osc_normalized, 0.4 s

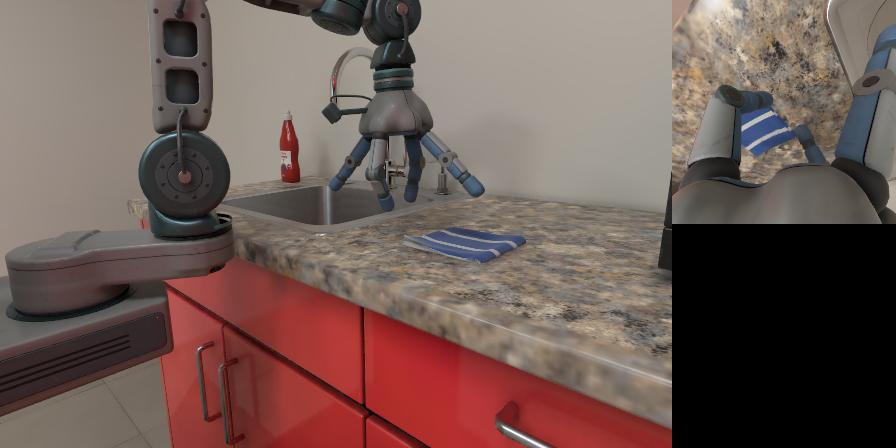R 476 -233 979, 3 -3 -100, 99 17 2, 51, tips 0 -33 158, 124 0 138, 0 37 158, -124 0 138. Camera -50 -664 1096, 65 72 -23, 74 -68 -3

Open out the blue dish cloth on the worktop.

[-0.102, -0.246, -0.065, 0.043, 0.033, -0.240, 0.66, 0.000, 0.035, 0.001, 0.000, 0.000, 0.000, 0.000, -0.054, -0.006, 0.000, 0.000, 0.000]
